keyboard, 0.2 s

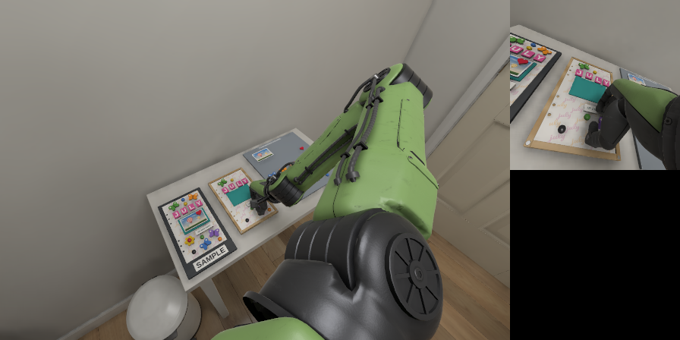R 3 622 394, -12 99 -9, -34 5 94, 11, tips 17 28 107, 18 65 106, 6 43 74, -10 40 66. Base. Head -51 48. Camera 624, 0 75 67, 100 0 0

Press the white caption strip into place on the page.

> r3 i1
